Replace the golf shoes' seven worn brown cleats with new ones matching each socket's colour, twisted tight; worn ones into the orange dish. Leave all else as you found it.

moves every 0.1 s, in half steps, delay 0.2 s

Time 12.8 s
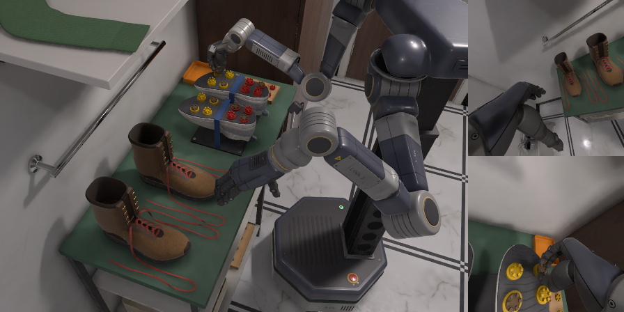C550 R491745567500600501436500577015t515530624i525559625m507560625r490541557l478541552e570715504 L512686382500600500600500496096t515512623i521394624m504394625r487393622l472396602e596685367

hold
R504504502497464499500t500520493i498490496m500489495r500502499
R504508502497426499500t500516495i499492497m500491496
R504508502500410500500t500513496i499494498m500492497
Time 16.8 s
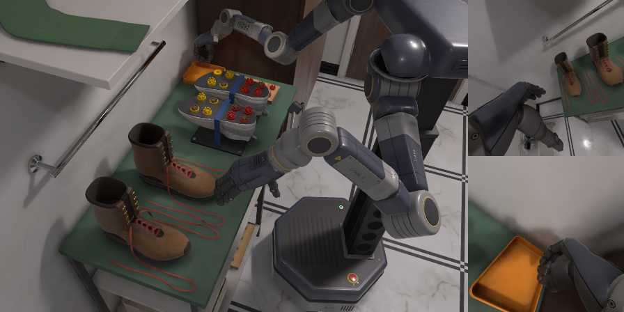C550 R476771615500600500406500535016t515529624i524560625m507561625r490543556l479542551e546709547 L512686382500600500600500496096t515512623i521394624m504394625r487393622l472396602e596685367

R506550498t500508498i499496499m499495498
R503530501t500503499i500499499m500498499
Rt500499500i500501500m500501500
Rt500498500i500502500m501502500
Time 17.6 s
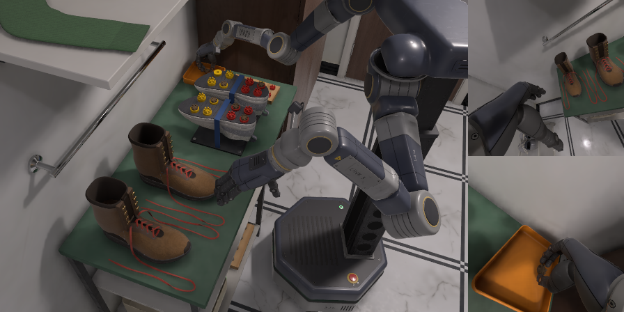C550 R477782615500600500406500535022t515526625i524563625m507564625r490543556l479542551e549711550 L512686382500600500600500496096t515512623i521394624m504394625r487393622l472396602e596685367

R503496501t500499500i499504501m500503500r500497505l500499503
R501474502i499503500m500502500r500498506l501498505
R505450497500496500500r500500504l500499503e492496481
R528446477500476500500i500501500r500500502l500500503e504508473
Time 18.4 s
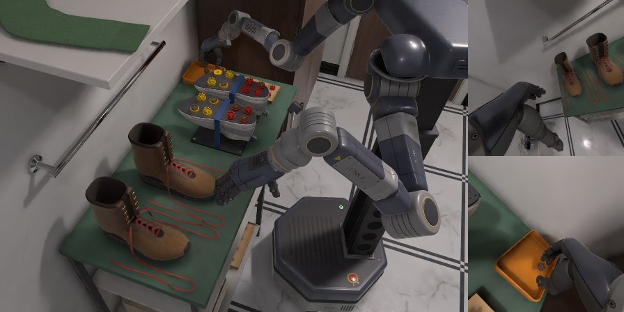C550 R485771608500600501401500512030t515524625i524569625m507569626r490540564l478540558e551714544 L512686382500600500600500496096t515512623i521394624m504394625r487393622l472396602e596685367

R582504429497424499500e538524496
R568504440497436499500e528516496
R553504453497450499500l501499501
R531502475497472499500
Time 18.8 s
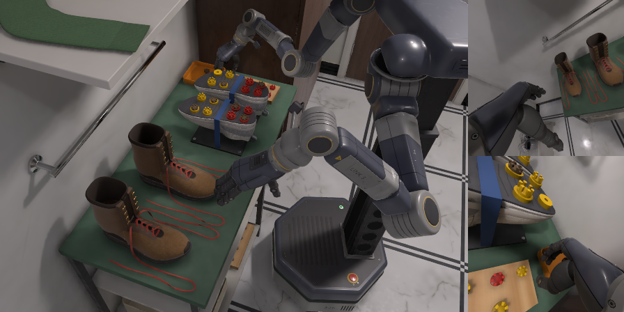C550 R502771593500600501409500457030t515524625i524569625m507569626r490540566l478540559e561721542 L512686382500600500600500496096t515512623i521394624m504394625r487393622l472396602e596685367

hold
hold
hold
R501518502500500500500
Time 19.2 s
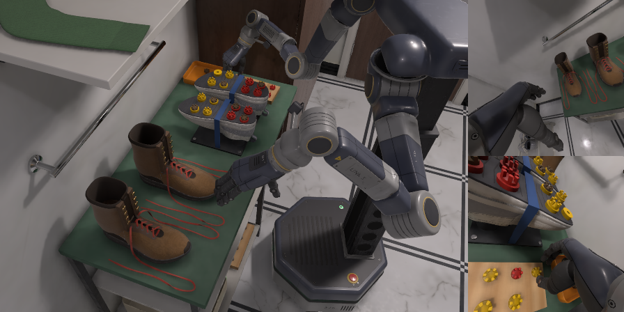C550 R507772588500600500418500442030t515524625i524569625m507569626r490540566l479539560e565723541 L512686382500600500600500496096t515512623i521394624m504394625r487393622l472396602e596685367

R501534502
R502538503
R501530502t500505500i500495500m500495500
R501518502t500506500m500494500
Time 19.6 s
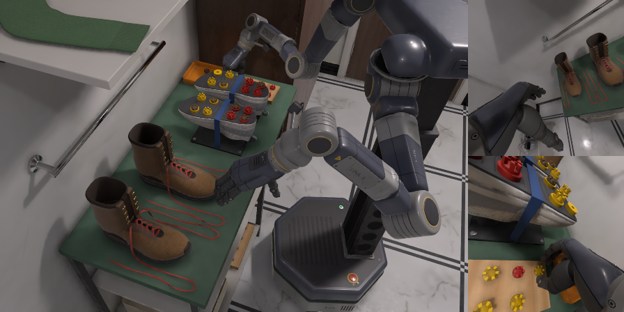C550 R507777588500600500418500442030t515524625i524569625m507569626r490540566l479539560e565723542 L512686382500600500600500496096t515512623i521394624m504394625r487393622l472396602e596685367

Ri500494500m500494500
Rt500505500i500494500m500494500
Rt500505500i500494500m500494500
Rt500502499i500499499m500499499
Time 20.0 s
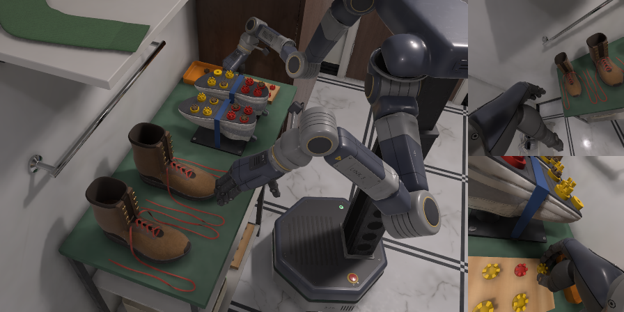C550 R507780588500600500418500442020t515528625i524564626m507563626r490540566l479539560e565723543 L512686382500600500600500496096t515512623i521394624m504394625r487393622l472396602e596685367

Rt500509497i499497498m499497498r500500499l500500499
Rt501516495i499494498m499494497r500500497l500500497
R503498501t502519494i498492497m499492496l501500497
R503486501t502517495i498491498r500500497
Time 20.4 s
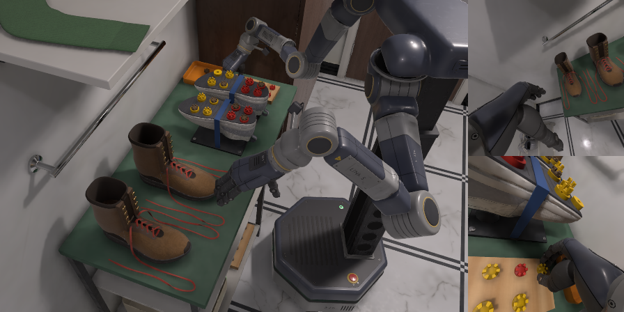C550 R507780588500600500418500442018t515529624i524563625m506562625r490540565l479539559e565723543 L512686382500600500600500496096t515512623i521394624m504394625r487393622l472396602e596685367

R503470501i498490497m500492497r500500497l501501497
R501442502
R501414502t501511497i499493498m500495499r500500497l500500498
R500394500r499500497l500500498e472486497
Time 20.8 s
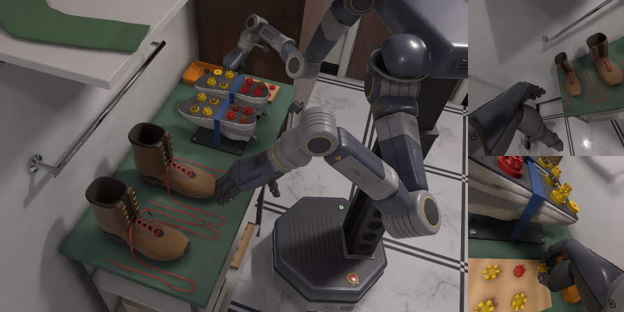C550 R507775588500600500418500442016t515531624i523563626m506561625r491540562l480539555e565723542 L512686382500600500600500496096t515512623i521394624m504394625r487393622l472396602e596685367

R499384498t501513496i499492497m500494497l500500498e462480501
R493382490499498498500t501515496i499491497m500493497r500501498l500501498e461476502
R483390475t502517495i499490497r500501498e460472498
R463420448500494500500m500493497l500501499e469476482
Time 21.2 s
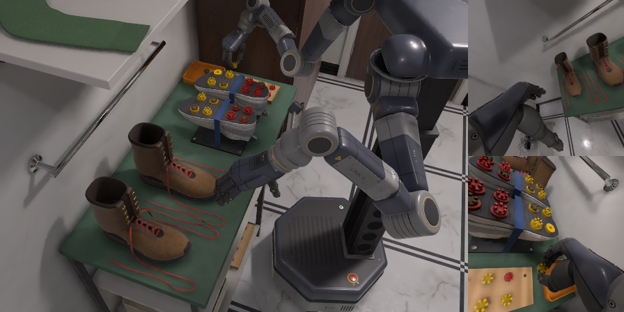C550 R506752588500600500418500442016t515530624i524562625m506561625r490540558l479540553e560721542 L512686382500600500600500496096t515512623i521394624m504394625r487393622l472396602e596685367

R444454427500492500500t502515496i498492498m500494498r500501499l500501499e479484468
R440482420499492498500t501513497i498493498m500495498
R447500427498492501500t501512497r500501499l500501499
R468520456r499501499
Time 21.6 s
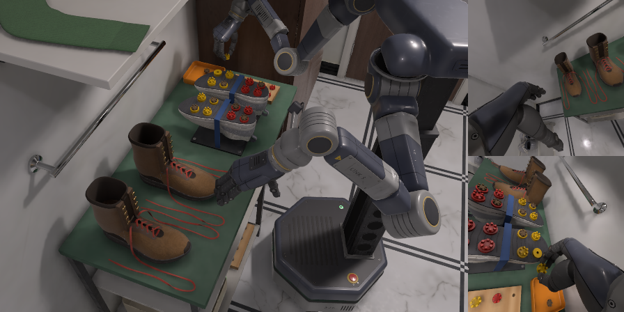C550 R497737575500600501421500439016t515530624i524562626m506561625r490541557l479541551e554716538 L512686382500600500600500496096t515512623i521394624m504394625r487393622l472396602e596685367

R488532482500498500500m500495498r499501499
R501524497
R503508501
hold
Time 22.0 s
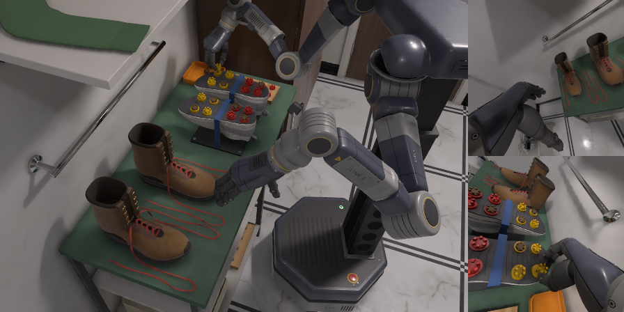C550 R491741566501600501423501436016t515530624i524562626m506561625r490542556l478542551e555717534 L512686382500600500600500496096t515512623i521394624m504394625r487393622l472396602e596685367

hold
R501506502
R501512502
R502512503500502500500
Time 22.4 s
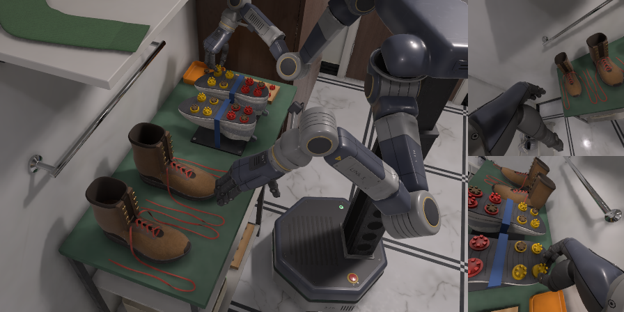C550 R491742566500600500423501436016t515530624i524562626m506561625r490542556l478542551e556717534 L512686382500600500600500496096t515512623i521394624m504394625r487393622l472396602e596685367

R502508503500506500500
R504508502498508501500
R504506502498508501500
R503502501500506500500r500501500
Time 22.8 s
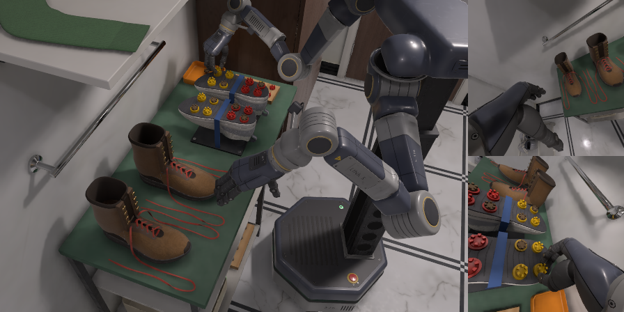C550 R491744566500600500422501438016t515530624i524562626m506561625r490542556l478542551e557718533 L512686382500600500600500496096t515512623i521394624m504394625r487393622l472396602e596685367

Rt502513496
Rt502512497
hold
R503500501500504500500t502515495i499492497m500494497
R503500501500528500500t503521493i498489496m499491496
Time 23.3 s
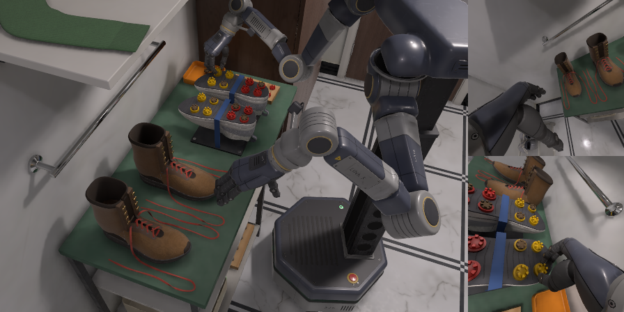C550 R491745567500600500419500441017t514530624i523562626m506561626r490543556l478542551e558719533 L512686382500600500600500496096t515512623i521394624m504394625r487393622l472396602e596685367

R503500501500554500500t503522492i498489496e532514465
R503500501500576500500t504524492i498487496m499489496
R503502501500590500500t504525491m500489495
R500500500500596500500t505527490i498486495m500488495e557514455
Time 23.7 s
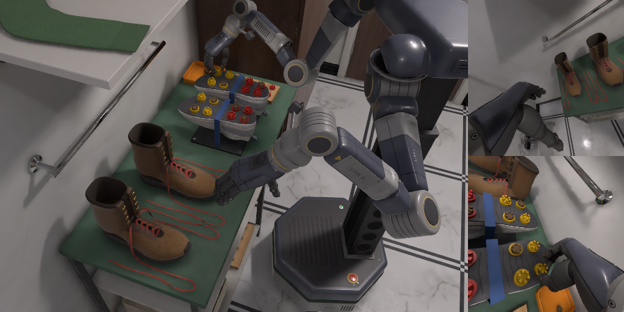C550 R491745567500600500409500459016t514530624i523562625m506560625r490543556l478542551e562720529 L512686382500600500600500496096t515512623i521394624m504394625r487393622l472396602e596685367

R500500500500596500500t505529488i498484494m500487494
R500500500500596500500t506531487m500486493
R500500500500598500500i497484494e503482447
R500500500502598499500
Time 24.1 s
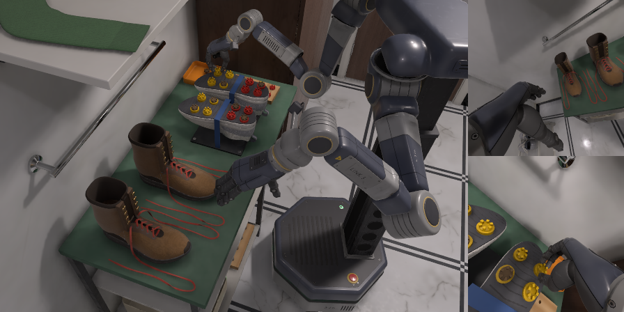C550 R491745567500600500407500536015t514531624i524561625m506560625r490543556l478542551e573723520 L512686382500600500600500496096t515512623i521394624m504394625r487393622l472396602e596685367

R499500498502596499500
R499500498500596500500
R500500500500596500500
R498500501500598500500
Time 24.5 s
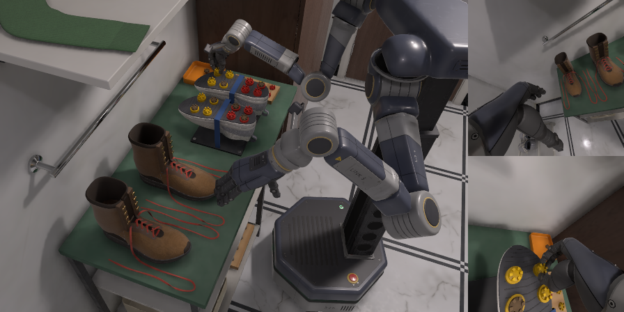C550 R491745567500600500454500589015t514531624i524561625m507560625r490543556l478542551e571718509 L512686382500600500600500496096t515512623i521394624m504394625r487393622l472396602e596685367

R499500503499598498500t509530487
R501500502499598498500
R503498501500590500500t513530487m498483492
R504498502500556500500
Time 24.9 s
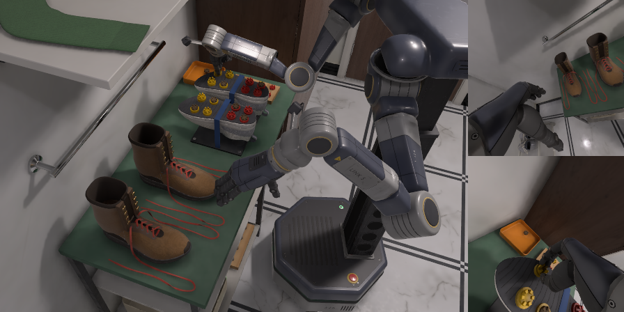C550 R491746566500600500524500597014t509532624i524560625m508562625r490543556l478542551e557707506 L512686382500600500600500496096t515512623i521394624m504394625r487393622l472396602e596685367

R504498499498522501500t519529488i497488495m497481492
R506496498t522530487
hold
Rt518523492i498491497m499486494
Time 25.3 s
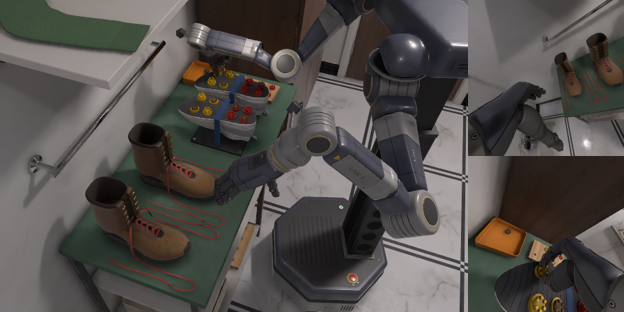C550 R490746567501600501555499584012t504533623i524557624m508563625r490543556l478542551e547699510 L512686382500600500600500496096t515512623i521394624m504394625r487393622l472396602e596685367

Rt506508499i499497499m501496499
Rt499499500i499500500m501501500
Rt499497500i499502500m501503500
Rt499497500i499502500m500503500
Rt500496499i499503499m500504499
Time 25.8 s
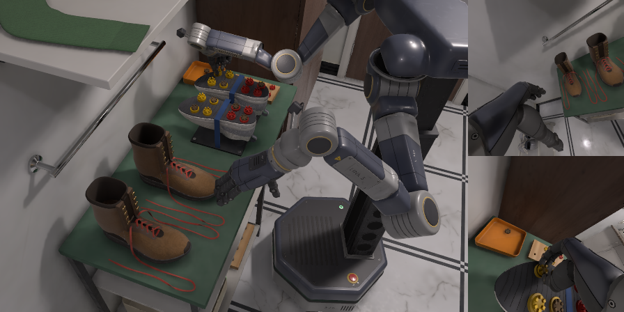C550 R491745567500600501555499583015t504531623i525560625m506563626r490543556l478542551e547699509 L512686382500600500600500496096t515512623i521394624m504394625r487393622l472396602e596685367

Rt505496501i499505500m500503500r500498503l500498504
Rt508497501i499506500r500498506l500499503
R501496502t508496501i500506500m500502500r500499504l501498506
R503476498t506498501i500504500r500500502l501500503e496488491
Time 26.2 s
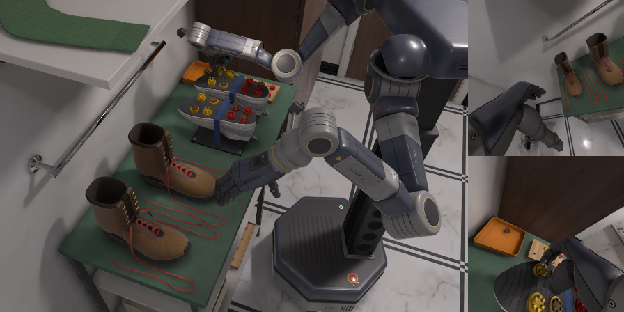C550 R491745566500600500556500583024t507527623i524565625m507567625r490542558l478541553e547699509 L512686382500600500600500496096t515512623i521394624m504394625r487393622l472396602e596685367

R507456488500496500500r500500502l500500503e501486480
R518464455500482500500l500500502e528504460
R526482423500470500500t501500500r500500502e558522447
R529494421500470500500r500500502e563524453
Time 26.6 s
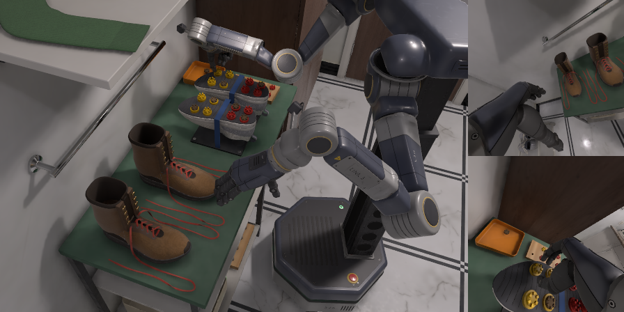C550 R491739564500600500553500584030t514524624i523569625m507569625r490541562l478540557e547698507 L512686382500600500600500496096t515512623i521394624m504394625r487393622l472396602e596685367

R522496440500476500500r500500502l500500501
R513500470r500500502
R504502492499496498500
Rr500499501
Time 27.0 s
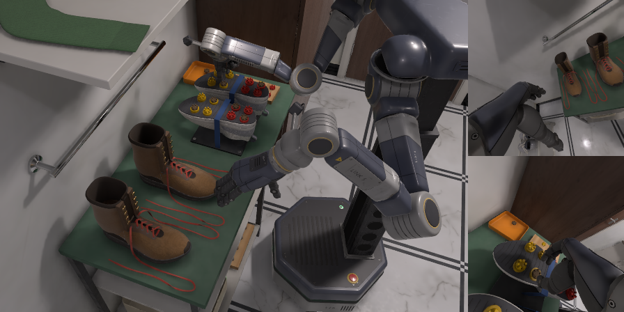C550 R496738548500600500535500594030t515524624i523570625m507569625r490541564l478540559e559702498 L513686381500600500600500496096t515512623i521394624m504394625r487393622l472396602e596685367

Rr500499501l501499501
R501500502
R503514501
R504530502
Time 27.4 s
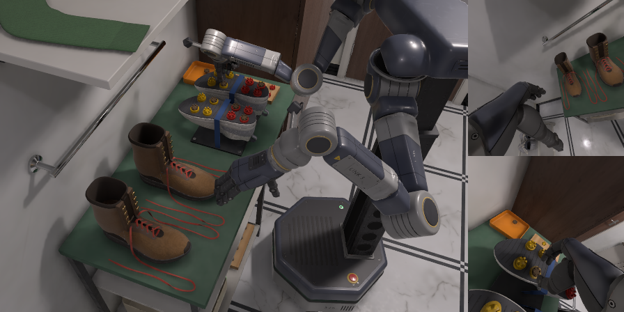C550 R496738548501600500535500594030t515524624i523570625m507569625r490540566l478539559e560703497 L512686382500600500600500496096t515512623i521394624m504394625r487393622l472396602e596685367

R502534503
R502528503t500504500i500497500m500496500
Rt500505500i500496500m500495500
R503504501m500495500
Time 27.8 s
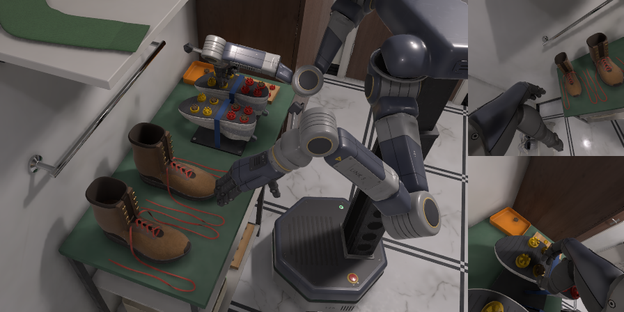C550 R496744548501600500535500594030t515524624i523569625m507569625r490540566l479539560e561704498 L512686382500600500600500496096t515512623i521394624m504394625r487393622l472396602e596685367

Rt500504500i500496500m500495500
Rt500499500i500496500m500495500
R502498503i500496500m500499500
Ri500496500m500500499
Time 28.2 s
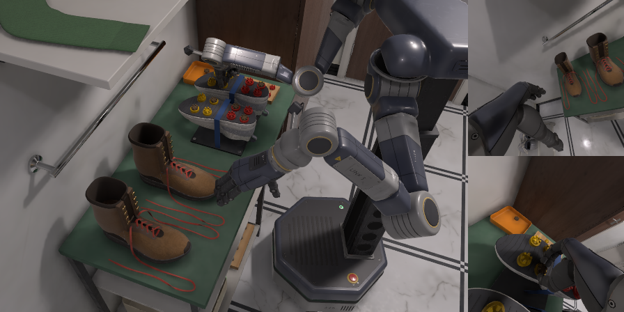C550 R496745548500600500535500594020t515529625i523565625m507564626r490540566l479539560e561705499 L512686382500600500600500496096t515512623i521394624m504394625r487393622l472396602e596685367

Ri500496500
Rt501506499i500498500m500496499
Rt501515496i499495498m499492497r500500497l500500498
R503500501500496500500t502518495i499493497m499490497l501500497
R501500502500480500500t502519494i498491497m499490496r500500497
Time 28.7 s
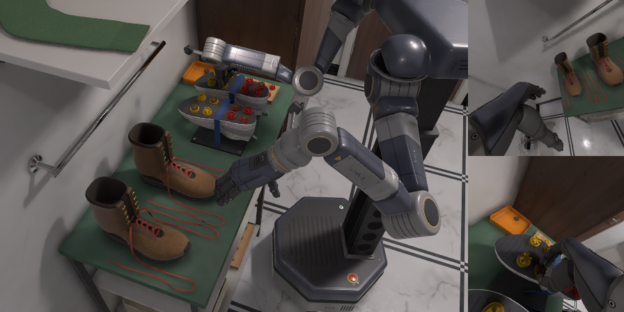C550 R496745548500600500535500594019t515528624i524562626m507562625r490540566l479539560e561705499 L512686382500600500600500496096t515512623i521394624m504394625r487393622l472396602e596685367

R501498502500462500500r500500497l501501497
R504498502498448501500t501519494i498491497m500489496r500500497e545530499
R504500502498438501500m500490496r500500497l500500498
R501500502500428500500t498518494r500500497l500500498
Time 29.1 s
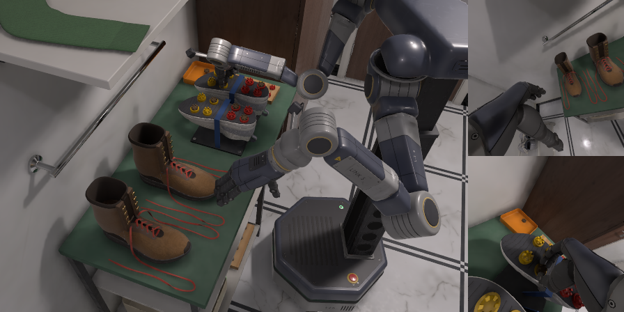C550 R496745548501600500516500599016t516530624i523561625m506561625r490540562l479539556e565708499 L512686382500600500600500496096t515512623i521394624m504394625r487393622l472396602e596685367

R498500501501420502500t496519493i499489496l500500498
R498500501500418500500t494522492i499487495m500491495r500501497l500501498
R500500500500422500500t494524491i498486495m500489495l500501498e546534537
R501500502500450500500t496522492i498488496m500489495
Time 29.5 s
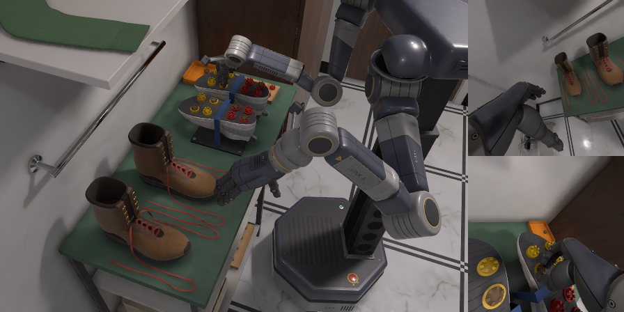C550 R497745548500600500462500592015t519531624i523561625m505559625r490540559l479540553e578717502 L512686382500600500600500496096t515512623i521394624m504394625r487393622l472396602e595685367

Rt498519494i498491497m500490496r500501499l500501499
Rt499518494i499492497l500501499
Rr499501499
R502502503500494500500t499516495i499494498m500491496r499501499
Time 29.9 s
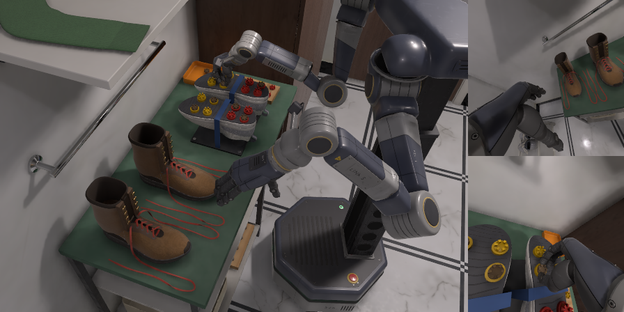C550 R496745548500600500436500577015t515530624i524560625m506561625r490541557l478541552e584722508 L512686382500600500600500496096t515512623i521394624m504394625r487393622l472396602e595685367

R502506503500462500500t498512497i499496499m500493497r500502499
R502508503498430501500t498510497
R502508503498414501500m500494498r500501500
R502508503500410500500i499496499
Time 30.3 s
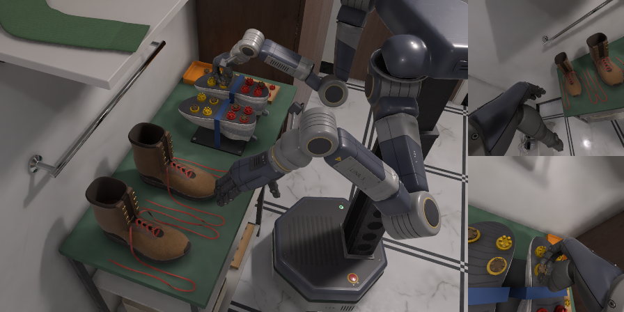C550 R496745548500600500423500564016t515530624i524561625m506561625r490543556l478542551e585723510 L512686382500600500600500496096t515512623i521394624m504394625r487393622l472396602e596685367

R504508502500410500500t498510497i499497499m500495498
R504506502499410498500t498509497e463498517
R502504503499410498500t498508498m501496499
R502504503500410500500t497507498i500497499
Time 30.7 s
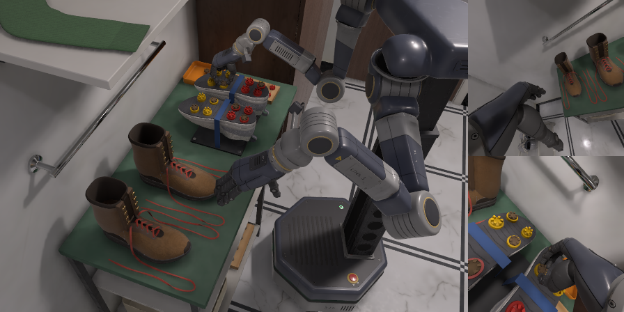C550 R496745548500600500400500503016t515530624i524561625m506560625r490543556l478542551e586727520 L512686382500600500600500496096t515512623i521394624m504394625r487393622l472396602e595685367

R504502502500410500500m500497499
R502502503500414500500i500498500
R502502503498446501500t500507499i499499500
R502502503497480499500
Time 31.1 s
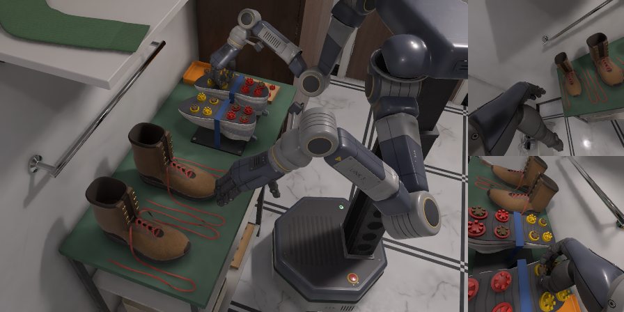C550 R496745548500600501419500441017t513529624i524560625m506561625r490543556l478542551e573724523 L512686382500600500600500496096t515512623i521394624m504394625r487393622l472396602e596685367

Rr500500501l500500501
R502502503
R502500503t500508498i500497499m500496499
R502490503t501511497i499496498m500495498e491494494
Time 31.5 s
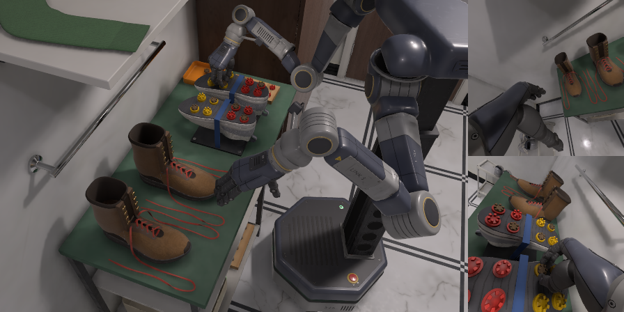C550 R496745548500600500430500429017t513529624i523561625m506561625r490543556l478542551e567722526 L512686382500600500600500496096t515512623i521394624m504394625r487393622l472396602e596685367

R502474506500502500500m500494498r500500499l501500499e483490492
R498458518500508500500t500507498i499497499m500495498
R495454539500516500500
R487470574500530500500
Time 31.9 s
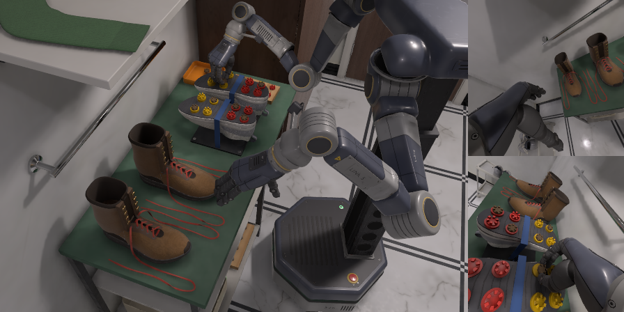C550 R496743549500600500430500429016t513530624i523561625m506561625r490543557l478542552e565721525 L512686382500600500600500496096t515512623i521394624m504394625r487393622l472396602e596685367

R481488601500544500500t501507498
R478498615500548500500
R477500616500550500500t501509498e459476529
R477500616500550500500t501510498i500496499m500494498e461472531
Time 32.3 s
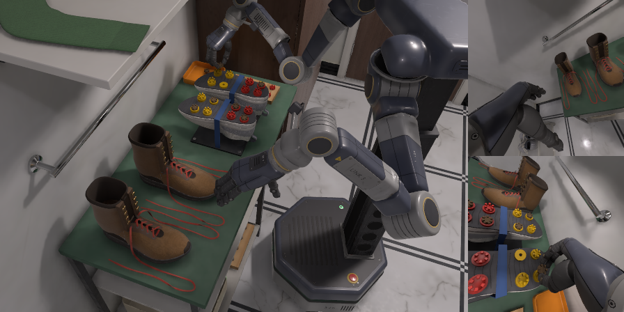C550 R492736566500600500413500450017t513529624i523561625m506561625r490543556l478542551e557718529 L512686382500600500600500496096t515512623i521394624m504394625r487393622l472396602e596685367

R477502614503550501500t501511498e466472535
R479510613503548501500e471476536
R480526607501546502500
R484558585501538502500t501510497i499495499
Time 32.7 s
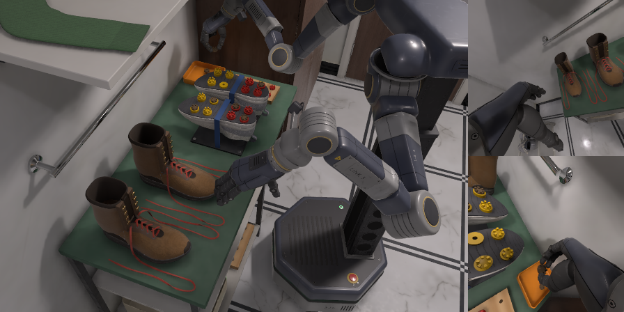C550 R487737591501600500401500485016t514530624i524561625m506561625r490543556l478542551e549712536 L512686382500600500600500496096t515512623i521394624m504394625r487393622l472396602e596685367

R490590557503526501500
R496608529
R498610508501504502500
R502596499e517514501
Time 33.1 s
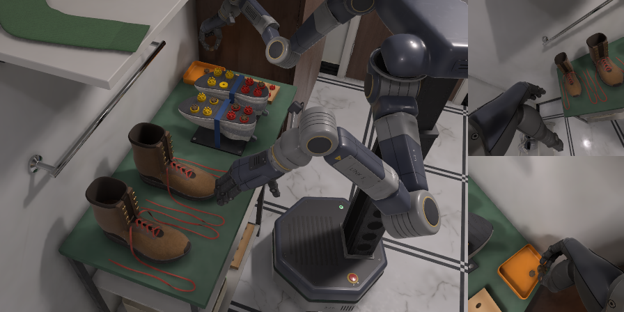C550 R483751607501600500400501509016t514530624i524561625m506561625r490543556l478542551e547711543 L512686382500600500600500496096t515512623i521394624m504394625r487393622l472396602e596685367

R502572496
R503538498
Rt501509498i499497499
Rt501507498m500495498
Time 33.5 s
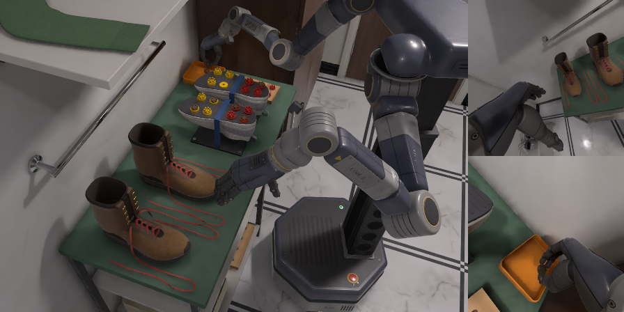C550 R483770607500600500400500510016t514530624i524561625m506561625r490543556l478542551e551714544 L512686382500600500600500496096t515512623i521394624m504394625r487393622l472396602e596685367

hold
hold
hold
R502500499
hold
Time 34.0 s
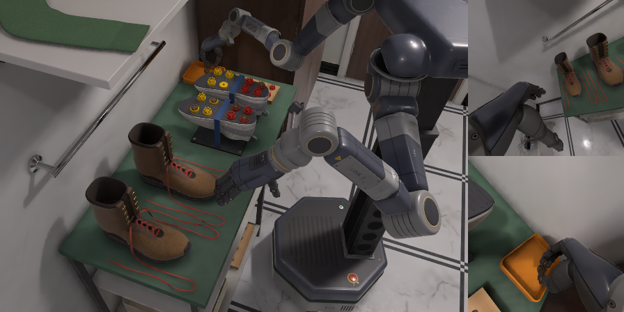C550 R483770607500600500400500510017t514529624i524561625m507561625r490543556l478542551e551714544 L512686382500600500600500496096t515512623i521394624m504394625r487393622l472396602e596685367

hold
hold
R503522501
R503546501
R503556501
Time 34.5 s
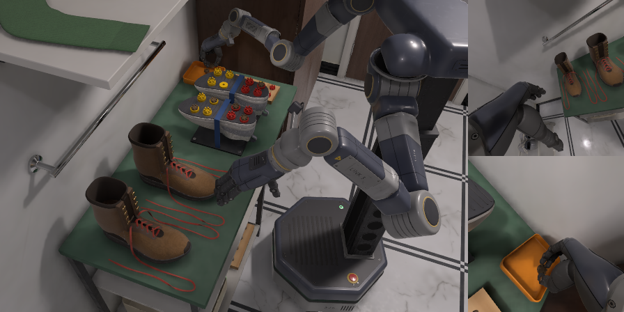C550 R483770607500600500400500510017t514529624i524561625m507561625r490543556l478542551e551714544 L512686382500600500600500496096t515512623i521394624m504394625r487393622l472396602e596685367

R501550502t501506499i499498500m500496499
R503528501t500502500i500499500m500499500
R503508501t500499500i500501500m500501500
Rt500498500i500502500m500502500
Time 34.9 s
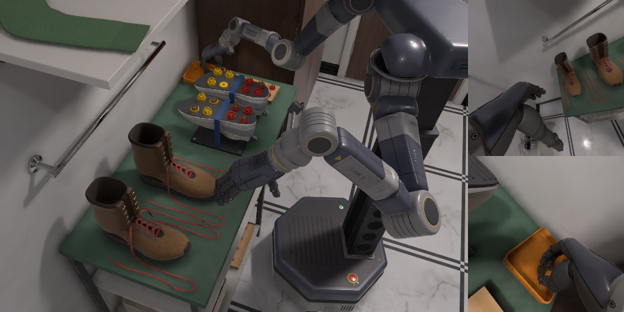C550 R483781607500600500400500510017t515529624i524561625m507561625r490543556l478542551e553715546 L512686382500600500600500496096t515512623i521394624m504394625r487393622l472396602e596685367

Rt500497500i500504500m500504500
hold
Rt500499500i500503500m500504500r500499502l500499501
Rr500500504l500499503
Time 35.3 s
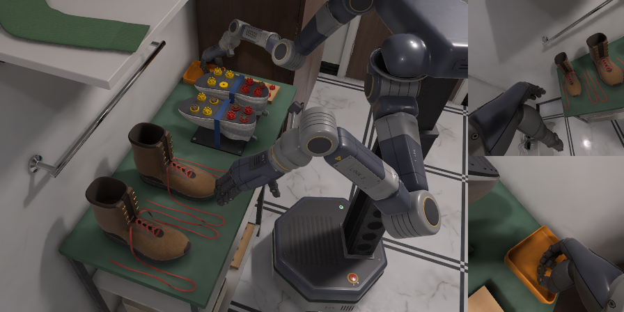C550 R483782607500600500400500510022t514527624i524564626m507563625r490543556l478542551e553715547 L512686382500600500600500496096t515512623i521394624m504394625r487393622l472396602e596685367

R502494499t500499500i500503500m500504500r500499503l500499503
R502472499i500503500r500498506l501499506
R507450500r500498505l500500504
R538446489500504500500t501499500r500499505l500500503e513512465
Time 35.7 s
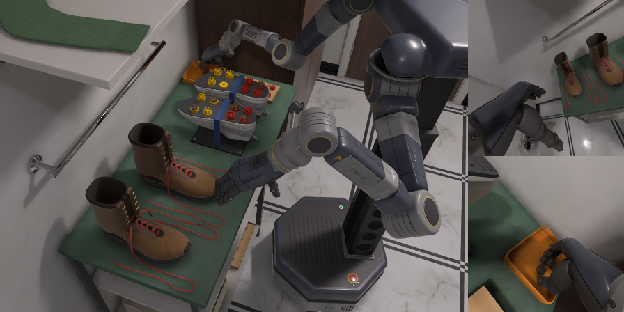C550 R483782607500600500400500510026t514526624i524567626m507567625r490542559l478540553e553715546 L512686382500600500600500496096t515512623i521394624m504394625r487393622l472396602e596685367

R574460477499508498500l500500502
R599480468499512498500r500500502
R610496463498512501500
R614504462498512501500
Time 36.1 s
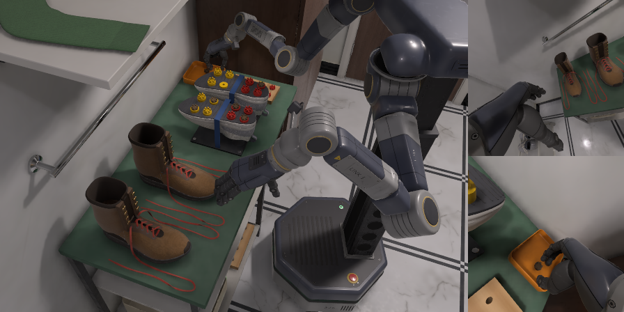C550 R491772605500600500401500513030t515525624i524569626m507569625r490540565l478540558e557719539 L512686382500600500600500496096t515512623i521394624m504394625r487393622l472396602e596685367

R610506467499512498500l500499501e638542480
R585504477499510498500
R560502486500508500500
R543502488l501500500
